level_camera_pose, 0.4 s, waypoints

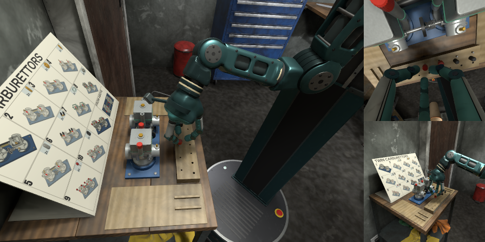R 30 442 369, 0 100 0, 66 0 75, 23, tips 0 -20 153, 17 10 152, -17 10 152. Base. Camera 520, 5 72 69, 100 -8 0
R508611342500600500566500575023t500500500i500500500m500500500 B500500500

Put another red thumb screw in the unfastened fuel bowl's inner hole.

R507616343500600500566500575022t500501499
